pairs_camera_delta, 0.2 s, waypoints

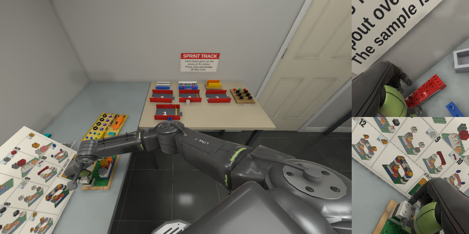R -403 270 577, 0 71 71, -100 2 -1, 14, tips 15 27 124, 15 66 125, 7 45 62, -11 42 56, -22 42 51. L -805 652 192, -9 70 71, 99 14 -2, 28, tips 15 -17 124, 15 -76 125, 7 -44 74, -10 -41 65, -21 -39 59. Base. Camera 1439, 0 -72 -70

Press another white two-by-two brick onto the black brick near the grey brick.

R: position x=+0 y=+2 z=+2 rotation rx=-0.6 ry=+0.3 rz=+0.1 grip=+1 thumb thumb_x=+0 thumb_y=-2 thumb_z=+0 index index_x=+0 index_y=+2 index_z=+0 middle middle_x=+0 middle_y=+0 middle_z=+0 ring ring_x=+1 ring_y=+0 ring_z=+0 little little_x=+1 little_y=-1 little_z=+1 | L: position x=-10 y=+1 z=-1 rotation rx=-0.5 ry=+0.0 rz=-0.1 grip=-1 thumb thumb_x=+0 thumb_y=+0 thumb_z=+0 index index_x=+0 index_y=+0 index_z=+0 middle middle_x=+0 middle_y=+1 middle_z=-1 ring ring_x=+0 ring_y=+0 ring_z=+0 little little_x=+0 little_y=+0 little_z=+0 | base forward=-1 left=+0 turn_left=+0.0
